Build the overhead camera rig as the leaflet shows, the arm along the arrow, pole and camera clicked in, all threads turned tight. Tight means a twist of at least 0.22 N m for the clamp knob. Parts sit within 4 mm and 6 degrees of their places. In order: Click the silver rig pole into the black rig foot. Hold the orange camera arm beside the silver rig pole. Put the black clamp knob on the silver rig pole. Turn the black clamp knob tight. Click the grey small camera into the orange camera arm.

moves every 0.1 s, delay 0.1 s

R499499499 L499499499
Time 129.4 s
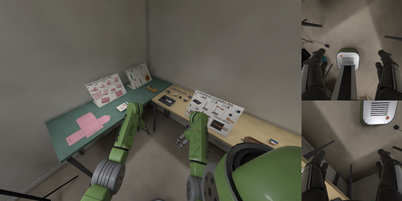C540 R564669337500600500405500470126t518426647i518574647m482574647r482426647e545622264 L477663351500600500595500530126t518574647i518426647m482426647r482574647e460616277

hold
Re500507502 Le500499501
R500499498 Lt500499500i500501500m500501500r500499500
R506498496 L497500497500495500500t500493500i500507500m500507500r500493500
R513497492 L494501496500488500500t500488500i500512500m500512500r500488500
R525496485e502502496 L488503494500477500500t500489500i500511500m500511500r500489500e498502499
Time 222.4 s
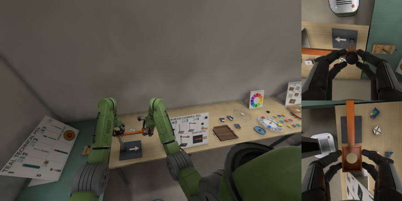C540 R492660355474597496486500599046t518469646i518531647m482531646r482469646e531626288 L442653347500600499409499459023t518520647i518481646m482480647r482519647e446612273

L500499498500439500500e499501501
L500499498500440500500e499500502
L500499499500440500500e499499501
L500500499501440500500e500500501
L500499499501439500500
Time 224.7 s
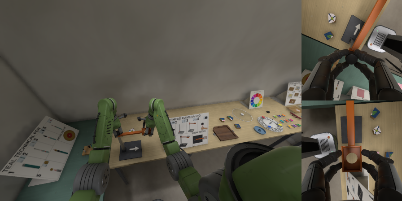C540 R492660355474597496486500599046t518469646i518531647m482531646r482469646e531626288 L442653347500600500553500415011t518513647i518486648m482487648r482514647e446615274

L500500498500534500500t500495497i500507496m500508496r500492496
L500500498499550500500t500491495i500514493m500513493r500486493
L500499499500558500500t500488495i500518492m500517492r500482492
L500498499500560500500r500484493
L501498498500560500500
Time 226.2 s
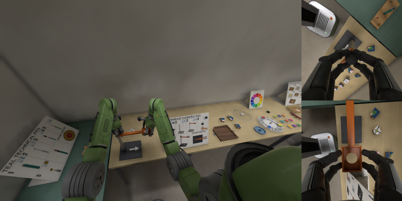C540 R492660355474597496486500599046t518469646i518531647m482532646r482469646e531626288 L442654347500600499445500584007t519510646i518487646m482490646r482512646e446601270

L500498498500557500500e500500502
L500498498500545500500e500502502
Rm500487498r500514496 L500498499500532500500
L500498499501525500500m500512494
Re499499502 L500498499501523500500t498491496m500513493r500486494e500502501
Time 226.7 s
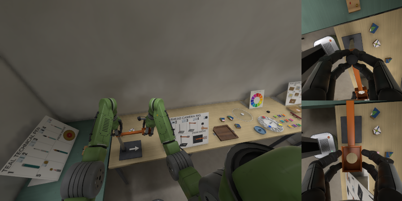C540 R492659355474597496486500599046t518469646i518531647m482532647r482470646e531626288 L442653347499600500519500598005t520509645i518488646m482493645r482510645e446600270

L500498499500523500500
L500497499500523500500
L500497499500524500500
L500497499500524500500
L500497499500524500500
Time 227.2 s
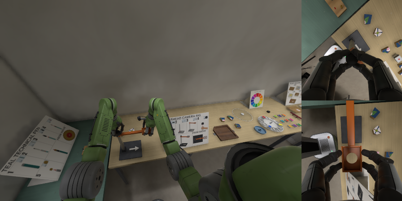C540 R492659355474597496486500599046t518469646i518531647m482532647r482470646e531625288 L442653347499600499558501581002t521506645i518488646m482495645r482509645e446599270

L500497499501522500500
L500497499501517500500
L500497499500512500500
L500497499500509500500
L500497499500509500500
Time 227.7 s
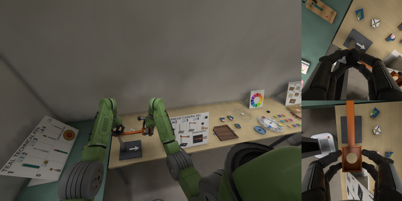C540 R492659355474597496486500599046t518469646i518531647m482532647r482469646e531625288 L442653347499600500578501563000t522504644i518488646m482496644r482509645e446598270

L500499498500500500500
hold
hold
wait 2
L500499499500501500500
L500498499500505500500
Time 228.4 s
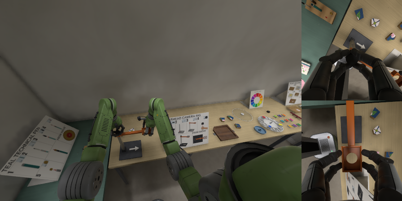C540 R492659355474597496486500599046t518469646i518531647m482532647r482469646e531626288 L442653347500600500578500563001t522505644i518488646m482495644r482509645e446598270

Re499498502 L500497500500510500500e499504503
L500497500501511500500
L500497500501510500500
L500497500500507500500
hold
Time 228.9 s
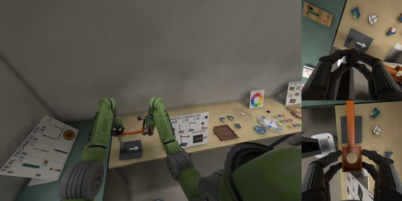C540 R492658355474597496486500599046t518469646i518531647m482532647r482469646e531625289 L442653347500600500586500552000t522503643i518488646m482496644r482509645e446599270

hold
Re499498502 L500497500501507500500e500505502
L500497500501511500500
Re500498501 L500497500501512500500e500504502
L500497500500511500500
